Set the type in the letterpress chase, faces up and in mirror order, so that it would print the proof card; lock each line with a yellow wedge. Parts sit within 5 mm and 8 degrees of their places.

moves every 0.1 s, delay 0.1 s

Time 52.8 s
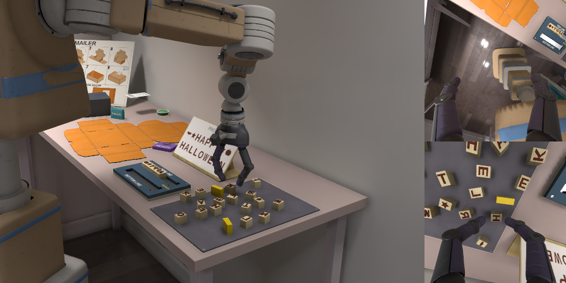C518 R511616533500600500420500560035t500474646i500525647e516520487 L368534574500600500590500456126t500575646i500426647e315462581

hold
hold
hold
R499508499t500504500i500495500
R499516499
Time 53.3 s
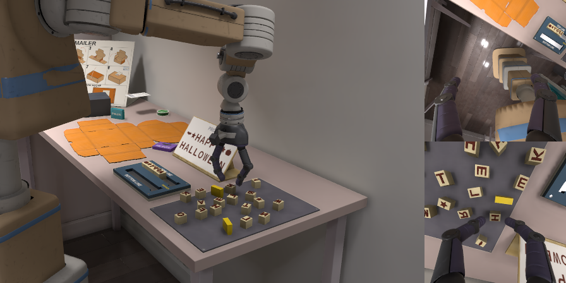C518 R510616534500600500420500560035t500474646i500525647e515521487 L368534574500600500590500457126t500575646i500426647e315462581

R499514500t500504500i500495500
Rt500504500i500495500
Rt500504500i500495500
R499497498t500504500i500495500
R499489499t500504500i500495500
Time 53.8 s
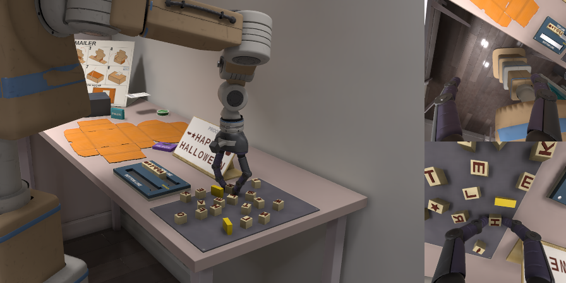C518 R510621534500600500420500560022t500480646i500519647e515523488 L368534574500600500590500457126t500575646i500426647e315462581

R499481499t500508497i500487495e503488500
R496476501500498500500t500517493i500473487
R491476502500493500500t500524487i500464478
R478482506500482500500t500524488i500465480
R465490510500471500500t500525488i500464480
